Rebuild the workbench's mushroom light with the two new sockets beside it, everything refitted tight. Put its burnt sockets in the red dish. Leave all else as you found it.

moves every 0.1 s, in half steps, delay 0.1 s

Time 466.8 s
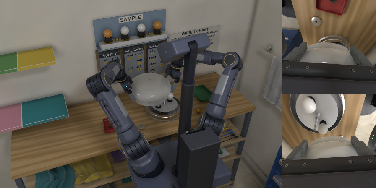C535 R532740612468594487536499407110e609675567 L477740591531594511465500594110e447665510

R557508550e517520512 L586508562
R553518549e514526517 L582518561
R545532545e513530522 L575530556
R533550535e512532526 L562548547
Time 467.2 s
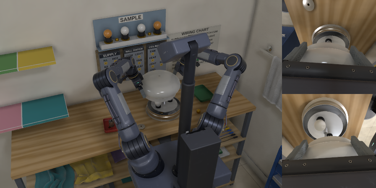C535 R547744624468594488535499406110e613680570 L491744603531594511465500594110e452670525

R517562521e510532526 L547562532
R499568506 L529566518
R488564495 L518562506
R485560489 L515558501
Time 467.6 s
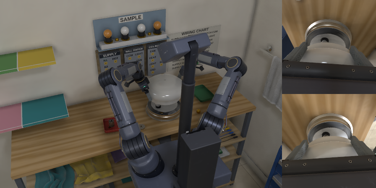C535 R552758630468594488535499406110e616686574 L497758609531594511465500594110e453676533

R485554489 L515552501
R486530491 L515530501
hold
hold
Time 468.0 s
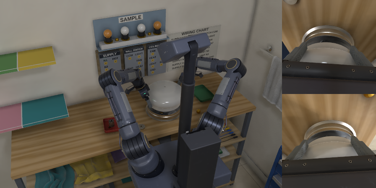C535 R553768629469594488535500406110e616689576 L497768609531594511465500594110e453678536

hold
hold
R482510492 L511508504
R481524490 L509522502
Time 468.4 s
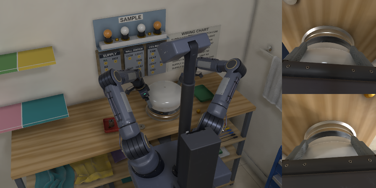C535 R552769629469594488535500406110e616689576 L497769609531594512465500594110e453679536

R481526490 L511526502
R484520492 L513522501
R486518491 L515518501
R486518491 L515518501
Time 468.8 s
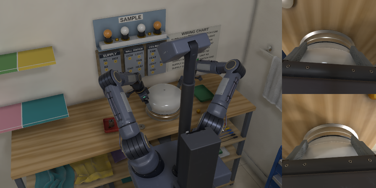C535 R552775629469594488535500406110e616692578 L497775609531594512465500594110e452681538

R484520492 L513518501
R484518492 L513518501
R486510491
R486500491
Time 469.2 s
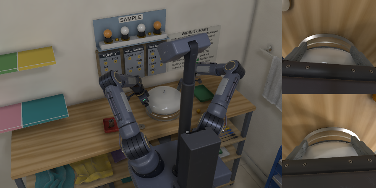C535 R552779629468594488535500406110e616694580 L497779609532594512465500594110e452683540

hold
L513496503
hold
R490498492 L508496500
R495496495 L503496497
R501496498 L497496497
R508494500 L490494494
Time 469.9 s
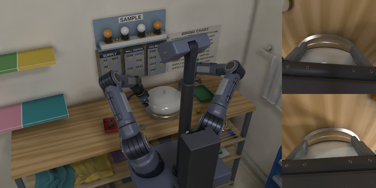C535 R552779629468594487536500407110e616694579 L497779608532594512465500594110e451683539

R522486505 L477486489
R529474508 L470474486
R524456507 L475456489
R517444504 L482444492
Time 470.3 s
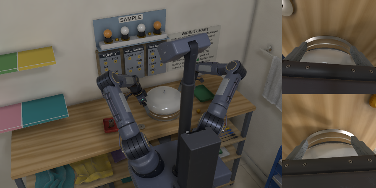C535 R556775631468594487535500406110e618692577 L492775607532594512465500594110e449680535

R508460500 L488460495
hold
hold
hold
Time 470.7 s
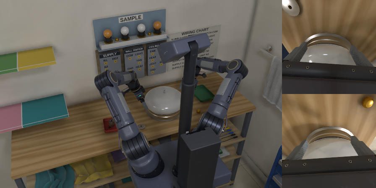C535 R558769632468594488535500406110e618690576 L490769606532594512465500594110e448678533

hold
hold
R497496497 L499498496
Re503506503 L497498495
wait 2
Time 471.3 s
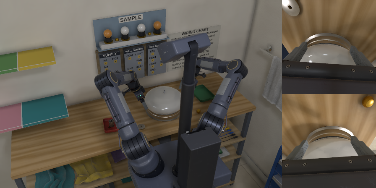C535 R558769631468594487535500406110e618691576 L490769606532594512465500594110e448678532

hold
R515504484502536491487 L496506472496460509489
R532508470503572485473 L491512445490422517476
R542508459502588483500 L493510426486404518500e581436460
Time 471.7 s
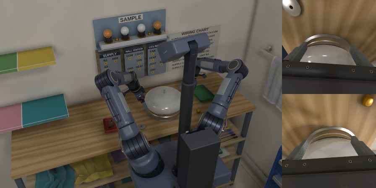C535 R560770630470595494518499402110e619684570 L489770602525596515447500585110e454671528

R544510461500594482464 L490514422481396515463e589448467
R544510461495592481500 L488516425480396511500
R544510459492594481479 L490516422477396507475
R545510455488594484500 L494514421476400504500
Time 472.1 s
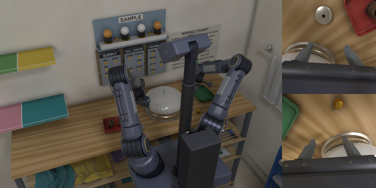C535 R570772621485599508450500413062e612671559 L488773586504599512403500524066e471662522

R545510455487594487487 L498510429478412501500
R542510453483592490500 L500506455485444499500
R535508457484582493500
R520504473491550496500
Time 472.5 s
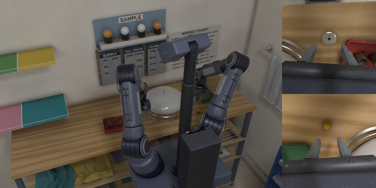C535 R579775612498600503407499464042e609667555 L487775574500600500404500472062e476661520

hold
R500500498500502500500
R500498498500500500500
R500502498 L500504498
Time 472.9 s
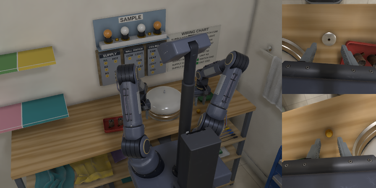C535 R581775609500600500402500479042e608667555 L487775574500600500404500473062e475661520

R498524499e507514519 L498524499
R498548499 L498548499
R500556500 L498558499
R500554498 L500556498
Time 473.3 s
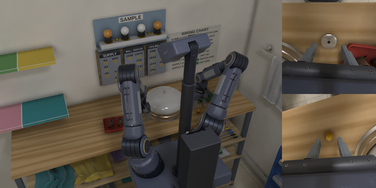C535 R581784610500600500402500479042e609671561 L487784575500600500404500473062e477664526

R497544497 L500544498
R497530497 L499530496
R500512498 L499514496
hold
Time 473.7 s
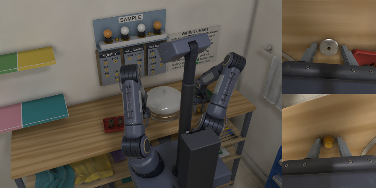C535 R581791610500600500402500478042e609674565 L487791574500600500404500473062e478668531

R500498498
R500498498500500500460 L500500498500500500480
R500498498500500500460
R500498498500500500460
hold
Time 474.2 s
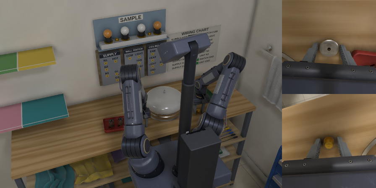C535 R581791610500600500402500479040e609674565 L487791574500600500404500473047e478668531

R500498498500500500461
hold
L498500499500500500494
hold
hold
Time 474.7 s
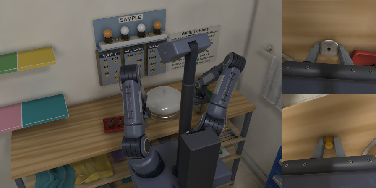C535 R581791610500600500402500479025e609674565 L487792574500600500404500473047e478668531

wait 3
L500468500
L503434503
L509412512
L518408523
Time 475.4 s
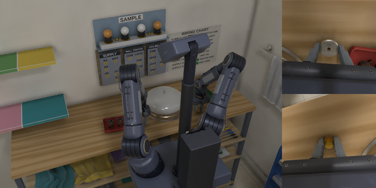C535 R581791610500600500402500479025e609674565 L487782575500600500404500473047e476663524

L527410537
L536418549
L543430560
L547440567
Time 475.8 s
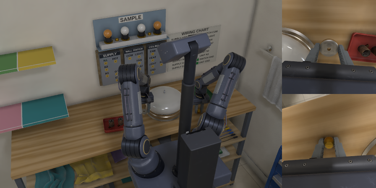C535 R581791610500600500402500479025e609674565 L494764585500600500404500473047e479662522

L550448572
L555454575
L554460574
L555462577
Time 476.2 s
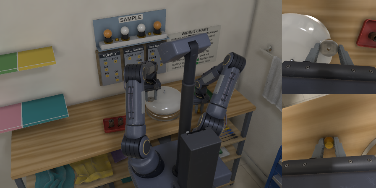C535 R581791610500600500402500479025e609674565 L506753601500600499404500473047e487668532

L556468579
L556470581
L550474572
L540478558
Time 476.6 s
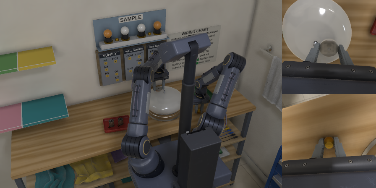C535 R581791610500600500402500479025e609674565 L518746618500600499404499473047e497682545

L522488532
hold
hold
hold
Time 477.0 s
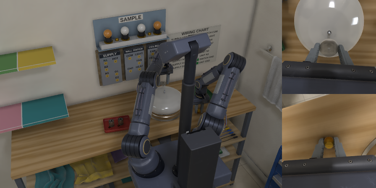C535 R581791610500600500402500479025e609674565 L522744625500600499404500473047e499688549

hold
hold
L506508480
L512520464
L512528464
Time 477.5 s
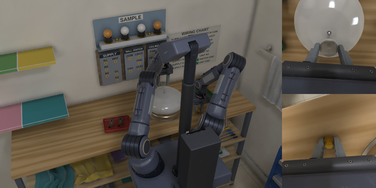C535 R581791610500600500402500478025e609674565 L523746622500600500404500473047e499684546

L505532476
L502528489
L499520496
L499518496
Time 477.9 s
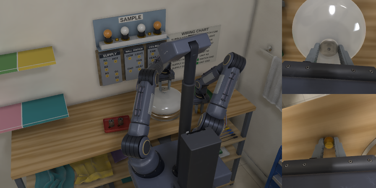C535 R581791610500600500402500479025e609674565 L525752619500600500404500473047e499682545

L499518496
L499516496
L499514496
L499510496
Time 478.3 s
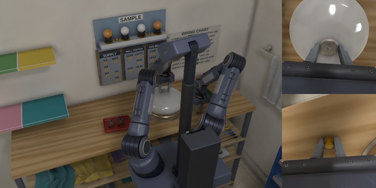C535 R581791610500600500402500479025e609674565 L525756619500600500404500473047e499683546

hold
hold
L499498496500500500515
hold
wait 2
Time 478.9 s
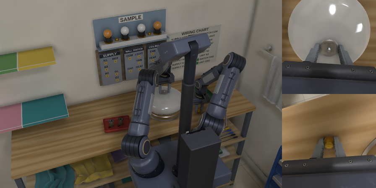C535 R581791610500600500402500479025e609674565 L525757619500600500404500473047e499683546

hold
hold
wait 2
R497492497500496500500
R495466497500478500500
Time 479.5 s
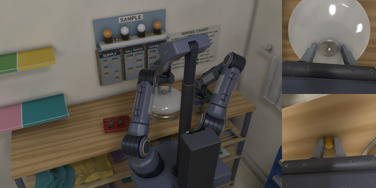C535 R581791610500600500403500477025e609674565 L525757618500600500404500473062e499683546

R494438499500456500500 L499494496
R480422501500428500500 L499474496
R462416503500406500500 L497452495
R448422504500398498500 L480438476500498500500
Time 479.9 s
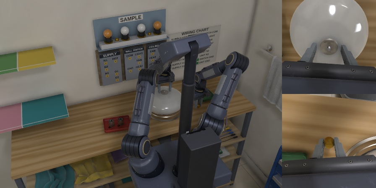C535 R576776610500600500426499433025e610669558 L525752618500600500404500473062e499682545

R435430505500394500500e500500500 L462436451500496500500
R425436505500392500500e499508515 L447448430500496500500
R424444508500394500500 L440468420500496500500
R420448509500394500500 L435480417500496500500
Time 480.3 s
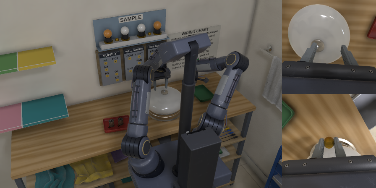C535 R561762612500600499497499400025e609670560 L514741605500600500405500470062e490668531

R418452509500396500500 L435486417500496500500
R415456508500396502500 L435490417500496500500
R414458508500392502500 L434494413
R415460508502394500500e468534555 L434496413498496500500
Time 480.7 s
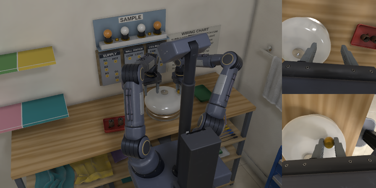C535 R543752615500600499569499428025e604674569 L500739587500600501405500468062e479658514

R412460510502394500500 L434496413
R420466509500406500500 L441498425498496500500
R432472506500418500500 L452500437
R462484503500452502500 L473500463
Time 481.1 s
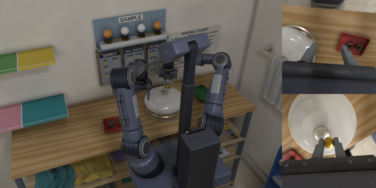C535 R526745617501600499600499491025e594681579 L487739571500600500406500465062e470654499

R487494499500482502500 L490498486
R502498500
hold
hold
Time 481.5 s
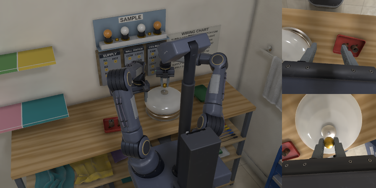C535 R524744617500600500600500500025e593682580 L486739570500600500406500465062e469654498

hold
R500510500502454500500
R501522504502406500500e508532525
R499528506500390500500e509542531
R499528504500398500500
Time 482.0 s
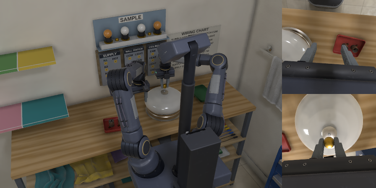C535 R524747618500600500590500543025e595687584 L486739570500600500406500465062e469654498

R500524500500436500500
R501518498500476500500
R500516498
R500512498
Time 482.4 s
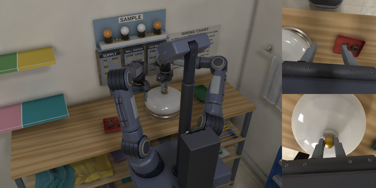C535 R524752619500600500567500574025e596690586 L486739570500600500406500465062e469654498

R500506498
hold
hold
R500504498500550500500
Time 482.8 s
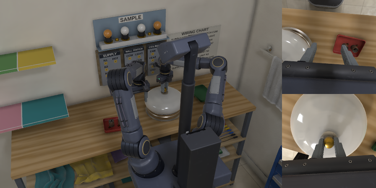C535 R524753619500600500567500574025e596691586 L486739570500600500406500465062e469654498

R499504496500598500500
R499504496500616500500e491480488
R501504496500620500500
R501504496500618500500
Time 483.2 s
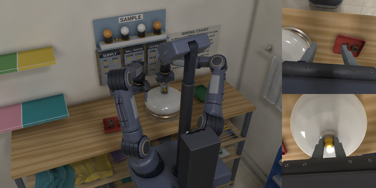C535 R524753619500600500600500505025e594686583 L486739570500600500406500465062e469654498

R501504496500620500500
R501502496500622500500e489482488
R501502496500618500500
R501502496500616502500
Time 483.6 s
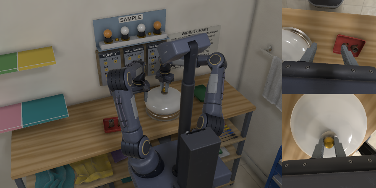C535 R524753619500600500567500426025e591681580 L486739570500600500406500465062e469654498

R501502496500618500500
R501502496500620500500
R501502496500618500500
R501502496500618500500e487488489
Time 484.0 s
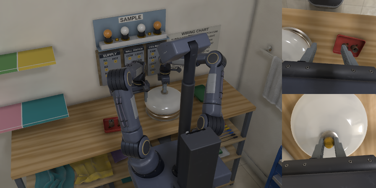C535 R524753619500600500486500401025e588676576 L486739570500600500406500465062e469654498

R501502496500618500500
R501500496500620500500
R501500496500622500500
R501500496500618500500
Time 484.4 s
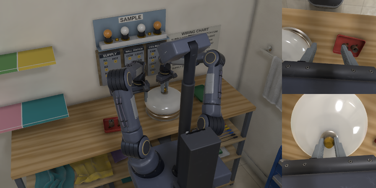C535 R524753619500600500414500448025e584673573 L486739570500600500406500465062e469654498

R501500496500618500500
R501500496500622500500
R501500496500620500500e485490489
R501500496500620500500
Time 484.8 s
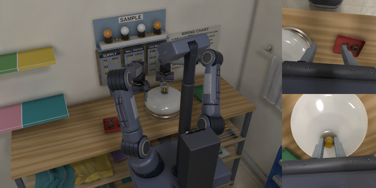C535 R524753619500600500406500533025e581670570 L486739570500600500406500465062e469654498

R501500496500618502500
R501500496500618500500
R501498496500620500500
R501498496500620500500
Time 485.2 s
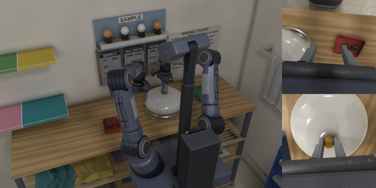C535 R524753619500600500466500594025e576667566 L486739570500600500406500465062e469654498

R499498496500608500511e483494490
R499498496500568500500
R499498496500512500500
R501498496500452500500
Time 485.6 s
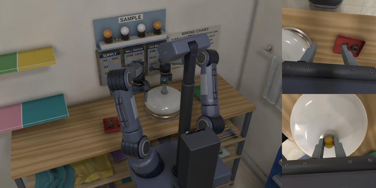C535 R524753619500600500513500599036e574666565 L486739570500600500406500465062e469654498

R501498498500406500500
R501498498500388500500
R500500498500382500500
R500498498500384500500e523514519
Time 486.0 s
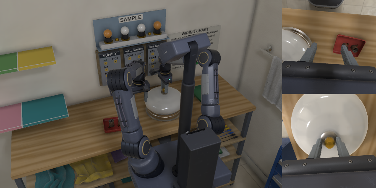C535 R524754618500600500440500580036e578668567 L486739570500600500406500465062e469654498

R500498498500386500500
R502498500500384500500
R501500498500384500500
R500500498500384500500
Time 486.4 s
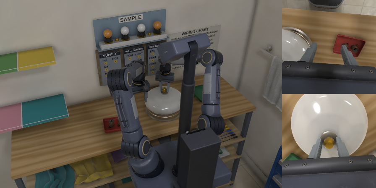C535 R524753619500600500400500506036e582670571 L486739570500600500406500465062e469654498

R500500498500384500500
R500498498500386500500e519518518
R501498498500386500500
R501498498500384500500
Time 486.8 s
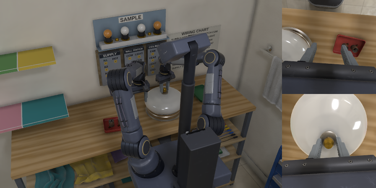C535 R524753619500600500431500427036e586674574 L486739570500600500406500465062e469654498

R500498498500384500500
R500498498500382500500
R500500498500384500500e515522519
R501500498502384500500
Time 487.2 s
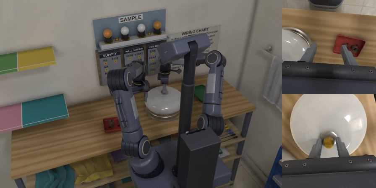C535 R524753619500600499513499401036e589678577 L486739570500600500406500465062e469654498

R501500498502386500500
R500498498500382500500e513524520
R500498498500384500500
R500498498500384500500
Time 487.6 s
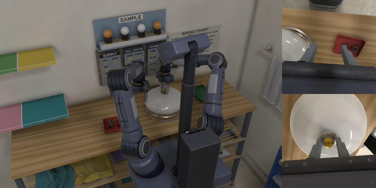C535 R524753619500600500583500445036e592682581 L486739570500600500406500465062e469654498

R501498496500382500500e510526518
R500498498500384500500
R500500498500392500487
R500500498502438500500
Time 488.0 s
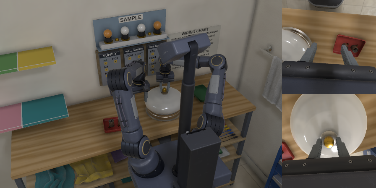C535 R524753619500600499596500527036e594687584 L486739570500600500406500465062e469654498

hold
R500498498500500500500
hold
R500498498500502500500
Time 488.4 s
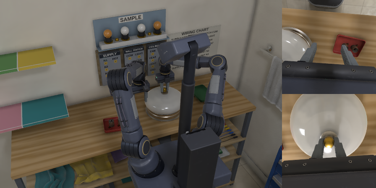C535 R524754619500600500594500534026e594687584 L486739570500600500406500465062e469654498

R500498498500502500497
R500498498500500500497
R500498498500500500497
R500498498500500500497
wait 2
R500498498500550500500e497496497
